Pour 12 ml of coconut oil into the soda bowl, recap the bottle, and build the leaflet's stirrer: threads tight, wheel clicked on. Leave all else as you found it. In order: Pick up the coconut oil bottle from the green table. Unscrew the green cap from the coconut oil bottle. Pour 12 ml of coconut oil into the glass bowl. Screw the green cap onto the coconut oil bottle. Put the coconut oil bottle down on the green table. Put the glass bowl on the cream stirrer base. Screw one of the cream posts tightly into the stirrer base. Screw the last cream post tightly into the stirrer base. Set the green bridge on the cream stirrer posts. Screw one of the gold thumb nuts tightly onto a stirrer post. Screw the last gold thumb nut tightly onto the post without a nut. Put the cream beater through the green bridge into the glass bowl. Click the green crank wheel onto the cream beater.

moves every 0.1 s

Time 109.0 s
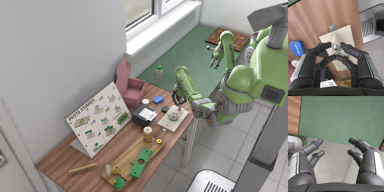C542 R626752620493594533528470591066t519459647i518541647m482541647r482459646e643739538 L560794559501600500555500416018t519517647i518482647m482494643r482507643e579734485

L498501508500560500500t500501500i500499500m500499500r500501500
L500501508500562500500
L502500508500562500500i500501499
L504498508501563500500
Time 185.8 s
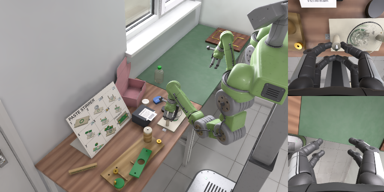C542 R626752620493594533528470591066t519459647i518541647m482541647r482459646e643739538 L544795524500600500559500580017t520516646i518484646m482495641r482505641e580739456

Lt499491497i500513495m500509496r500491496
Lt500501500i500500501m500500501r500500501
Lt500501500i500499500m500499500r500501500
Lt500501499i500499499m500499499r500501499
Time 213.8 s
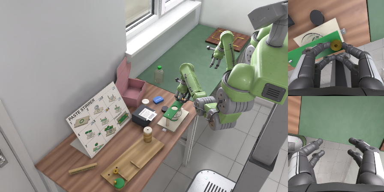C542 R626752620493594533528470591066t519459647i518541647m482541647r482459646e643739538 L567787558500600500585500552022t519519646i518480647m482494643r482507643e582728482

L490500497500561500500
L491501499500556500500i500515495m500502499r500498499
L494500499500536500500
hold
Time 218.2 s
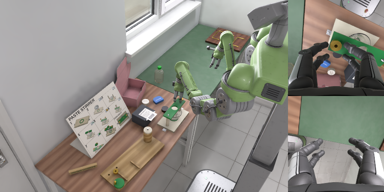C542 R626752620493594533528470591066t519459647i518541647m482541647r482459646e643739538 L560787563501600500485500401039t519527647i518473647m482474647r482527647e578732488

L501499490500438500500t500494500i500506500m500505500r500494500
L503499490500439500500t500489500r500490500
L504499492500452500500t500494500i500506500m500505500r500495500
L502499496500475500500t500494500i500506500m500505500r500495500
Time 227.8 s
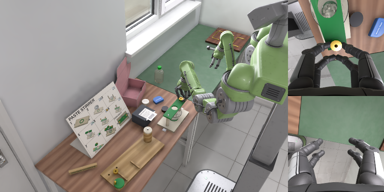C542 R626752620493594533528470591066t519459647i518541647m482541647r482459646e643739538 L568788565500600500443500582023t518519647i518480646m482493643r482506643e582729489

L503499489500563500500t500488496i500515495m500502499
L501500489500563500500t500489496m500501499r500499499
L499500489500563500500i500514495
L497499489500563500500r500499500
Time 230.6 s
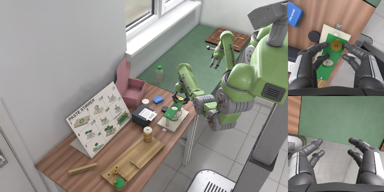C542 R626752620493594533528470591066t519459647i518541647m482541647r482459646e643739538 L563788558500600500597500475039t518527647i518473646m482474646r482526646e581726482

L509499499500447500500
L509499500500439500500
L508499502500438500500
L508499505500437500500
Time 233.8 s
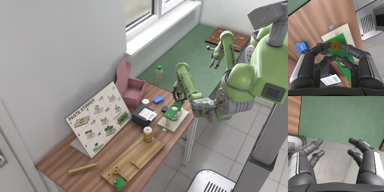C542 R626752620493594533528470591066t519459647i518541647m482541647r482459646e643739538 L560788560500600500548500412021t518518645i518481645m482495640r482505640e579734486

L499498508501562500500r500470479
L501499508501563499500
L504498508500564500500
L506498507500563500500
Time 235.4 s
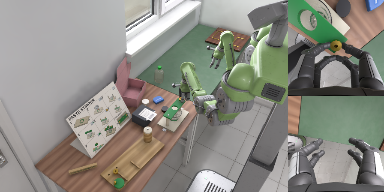C542 R626752620493594533528470591066t519459647i518541647m482541647r482459646e643739538 L569788563500600500492500600021t518518645i518481645m482495640r482505640e583729486

L497499489500562500500
L495499490500563500500
L494499491500562500500
L493499493500558500500
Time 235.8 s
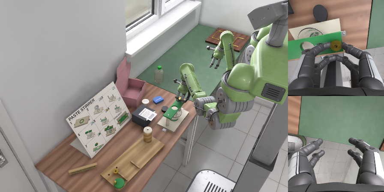C542 R626752620493594533528470591066t519459647i518541647m482541647r482459646e643739538 L567788559500600500579500561021t519518645i518481645m482495640r482505640e582729483

L494499495500544500500
L497499497500523500500
hold
hold
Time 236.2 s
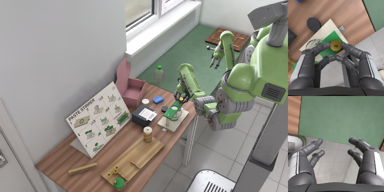C542 R626752620493594533528470591066t519459647i518541647m482541647r482459646e643739538 L566788558501600500597500526021t519518645i518481645m482495640r482505640e582728482

L499499498501508500500
L498499498501515500500
L498499498500513500500
hold
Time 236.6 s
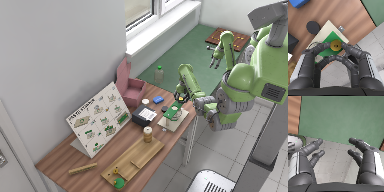C542 R626752620493594533528470591066t519459647i518541647m482541647r482459646e643739538 L565788558501600500599499513021t520518645i518481645m482495640r482505640e581728482

hold
hold
L499499498500509500500
L498499498500515500500
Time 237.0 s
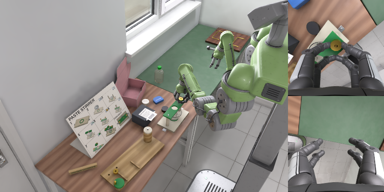C542 R626752620493594533528470591066t519459647i518541647m482541647r482459646e643739538 L565788558501600499600500509021t520518645i518481645m482495640r482505640e581727482

L498499499501512500500
L499499499501506500500
Lt498467482i501546470
Li501546470
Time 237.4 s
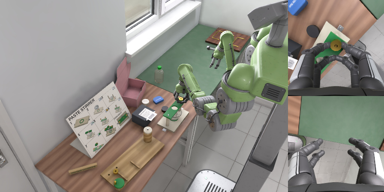C542 R626752620493594533528470591066t519459647i518541647m482541647r482459646e643739538 L564788558501600500600499499021t520518645i518481645m482495640r482505640e581727482

Lt499474488i501537480m500524485r500476485
Lt500491497i501514496m500509496r500491496
Lt500501500i500500501m500500501r500500501
Li500499500m500499500r500501500
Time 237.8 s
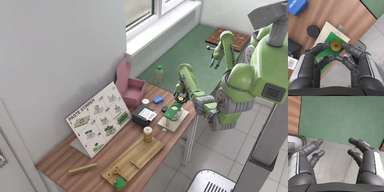C542 R626752620493594533528470591066t519459647i518541647m482541647r482459646e643739538 L564788558501600500600499499022t520519646i518481646m482495641r482505641e581727482

Lt500501499i500498499m500499499r500501499
Lt500501499i500498499m500499499r500501499
Lt500505500i500495500m500492501r500508501
Lt499510501i500491501m500484504r500516504
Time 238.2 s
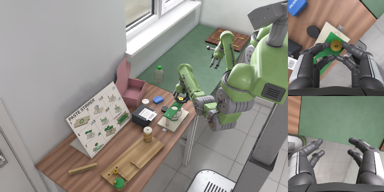C542 R626752620493594533528470591066t519459647i518541647m482541647r482459646e643739538 L564788558501600500600499498029t520522645i518477645m482491641r482508641e581727482

Lt499508501i500493501m500483504r500518504
Lt499504501i500496501m500486504r500514504
Lt499500500m500491502r500509502
hold
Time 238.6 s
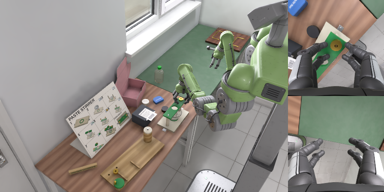C542 R626752620493594533528470591066t519459647i518541647m482541647r482459646e643739538 L564788558501600500600499498043t519530646i518471647m482475646r482525646e581727482

hold
L500496499
L500492498t500500501
L499487497500499500500
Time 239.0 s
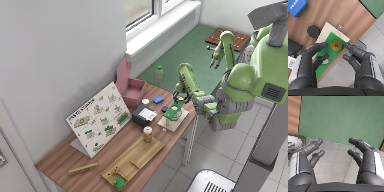C542 R626752620493594533528470591066t519459647i518541647m482541647r482459646e643739538 L564787558501600500600499498042t519529646i518471647m482472646r482528646e581727482

L497483495501496501500m500499500
L491481490503490501500r500501500
L484485482504483501500
L476491473507475501500
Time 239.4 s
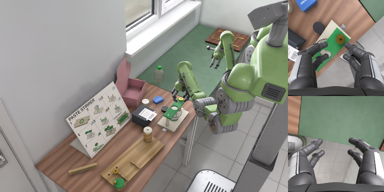C542 R626752620493594533528470591066t519459647i518541647m482541647r482459646e643739538 L562781555499600503600500507042t519529647i518471647m482471646r482528646e580727477

L470495466509469501500
L466499462510466500500
L465499462509464500500
L465500462509463500500
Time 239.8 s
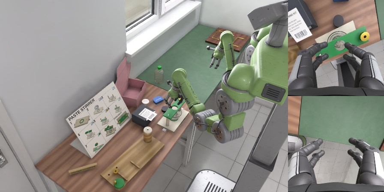C542 R626752620493594533528470591066t519459647i518541647m482541647r482459646e643739538 L547779540494599516584496555042t519529647i518471647m482471646r482529646e580735461

L466499462509463500500
L466500462509464499500
L466499461509464499500
L466500461508464498500
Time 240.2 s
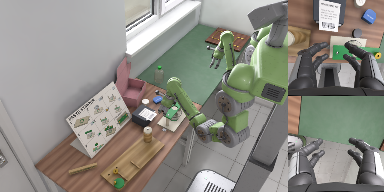C542 R626752620493594533528470591066t519459647i518541647m482541647r482459646e643739539 L532779525485596524545485588042t519529647i518471647m482471646r482529646e582741448

L467500461507464498500
L466501461506464497500
L467501462506464496500
L467502462506464496500
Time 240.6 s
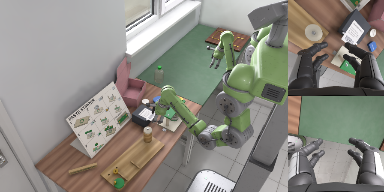C542 R626752620493594533528470591066t519459647i518541647m482541647r482459646e643739539 L518779510478595524495474597042t519529647i518471647m482471646r482529646e583743442

L467502462505465496500
L466503461505465495500
L467504461505464495500
L467505462506464496500
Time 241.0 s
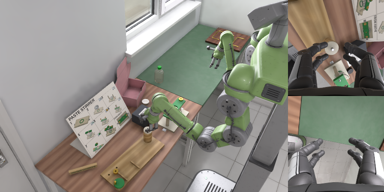C542 R626752620493594533528470591066t519459647i518541647m482541647r482459646e643739539 L504780494474595519447469579042t519529647i518471647m482471646r482529646e581744440

L467506462506464496500
L468508461505464495500
L468509461504464494500
L468510462504464493500
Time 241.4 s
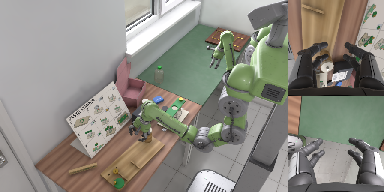C542 R626752620493594533528470591066t519459647i518541647m482541647r482459646e643739539 L492783480472595514417469546042t519529647i518471647m482471646r482529646e575745440

L468512463504464492500
L468513463503464492500
L468514463503464492500
L469515463502464491500
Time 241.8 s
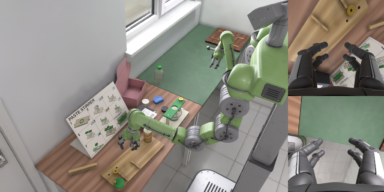C542 R626752620493594533528470591066t519459647i518541647m482541647r482459646e643739539 L477789463480598505402481490042t519529647i518471647m482471646r482529646e562743441

L469517463502463490500
L469518464501464490500
L471518466501465491500
L476515471500470493500
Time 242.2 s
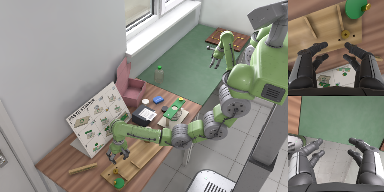C542 R626752620493594533528470591066t519459647i518541647m482541647r482459646e643739539 L464797449494600501418495442042t519529647i518471647m482471646r482529646e545736439

L481512477500477494500
L489508486500485497500
L494504492500491499500
hold
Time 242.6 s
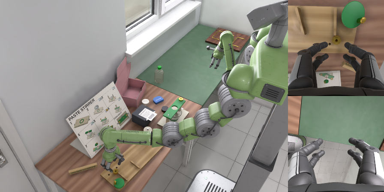C542 R626752620493594534528469591066t519459647i518541647m482541647r482459646e643739538 L458802442500600500435500424042t519529647i518471647m482471646r482529646e535730437

L500499499500499500500
L501499500
hold
hold
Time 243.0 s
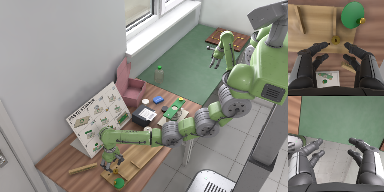C542 R626752620493594534528470591066t519459647i518541647m482541647r482459646e643739538 L458801442500600500436500423042t519529647i518471647m482471646r482529646e534730436

hold
hold
L502499500
hold
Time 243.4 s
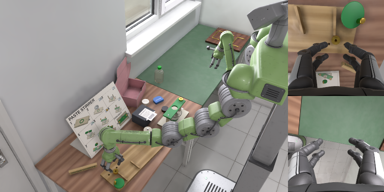C542 R626752620493594534528470591066t519459647i518541647m482541647r482459646e643739538 L458802442500600500436500423042t519529647i518471647m482471646r482529646e535730436

hold
L501499500
hold
hold
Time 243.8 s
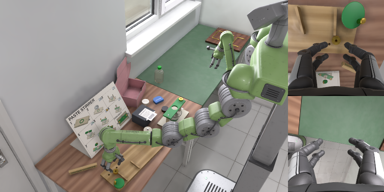C542 R626752620493594534528470591066t519459647i518541647m482541647r482459646e643739538 L458802442500600500436500423042t519529647i518471647m482471646r482529646e535730436

L501502500
L501507500
L501513500
L501517499
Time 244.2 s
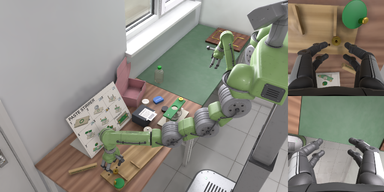C542 R626752620493594534528470591066t519459647i518541647m482541647r482459646e643739538 L458804442500600500436500423042t519529647i518471647m482471646r482529646e534730437

L501517500
L501516499
L501510500
L501505499
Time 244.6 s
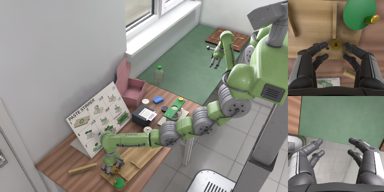C542 R626752620493594534528470591066t519459647i518541647m482541647r482459646e643739538 L458811442501600500436500423042t519529647i518471647m482471646r482529646e533730437

L501502500
hold
L501499500
Lt500496500i500503500m500502501r500498501
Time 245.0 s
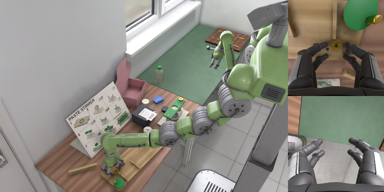C542 R626752620493594534528470591066t519459647i518541647m482541647r482459646e643739538 L458812442500600500436500423042t519529647i518471647m482471646r482529646e533730437

Lt500491500i500509500m500508501r500492501
Lt500494500i500505500m500505500r500495500
Lt500494498i500508498m500508498r500492498
Lt500489496i500515495m500515495r500485495
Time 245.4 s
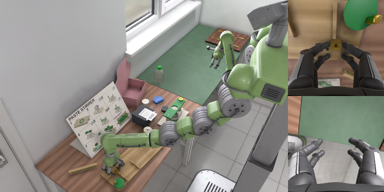C542 R626752620493594534528470591066t519459647i518541647m482541647r482459646e643739538 L458812442500600500436500423029t519522647i518477647m482477647r482523646e533730437

Lt500485494i500522492m500521492r500479492
Li500520493r500483494
Lt500486495i500520493m500510496
Lm500504499r500496499
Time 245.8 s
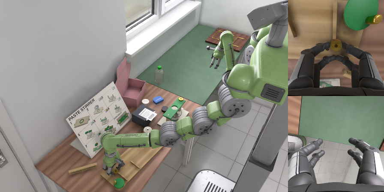C542 R626752620493594534528470591066t519459647i518541647m482541647r482459646e643739538 L458812442500600500436500423025t519520646i518480646m482494641r482506641e533730437

hold
hold
L501496500
L501493500
